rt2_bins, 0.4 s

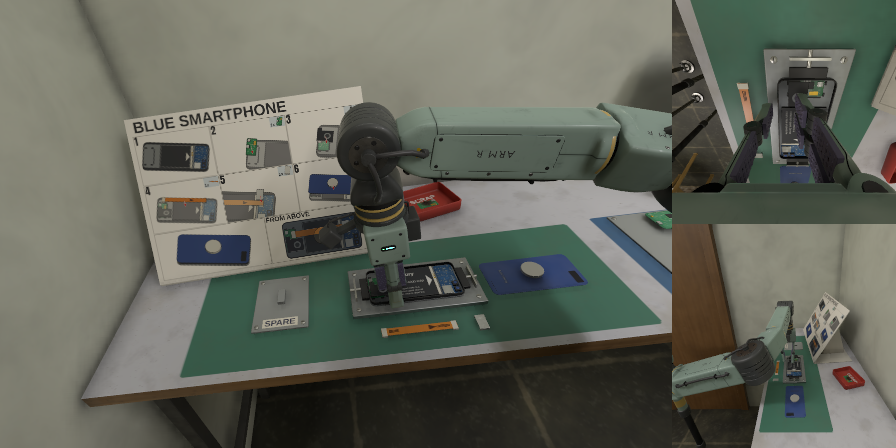R 615 325 38, 1 -11 -99, 99 10 0, 28. Camera 249 354 443, 79 10 -60, 5 -99 -11

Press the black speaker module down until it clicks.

0 128 128 122 128 128 128 195
